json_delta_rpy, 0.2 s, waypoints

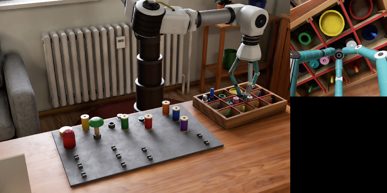R 521 103 898, 0 0 -100, 86 51 0, 15, tips 0 -13 199, 13 7 199, -12 8 199. Base. Camera 1405 -830 1534, -77 44 -46, 50 87 -1

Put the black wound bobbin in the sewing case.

{"arm": {"position": {"x": 0.0, "y": 0.8, "z": -5.4}, "grip": 0.00, "thumb": {"thumb_x": 0.0, "thumb_y": 9.5, "thumb_z": -3.2}, "index": {"index_x": -13.4, "index_y": -7.4, "index_z": -5.4}, "middle": {"middle_x": 12.1, "middle_y": -7.8, "middle_z": -5.0}}, "base": {"forward": 0.0, "left": -0.1, "turn_left": 0.0}}
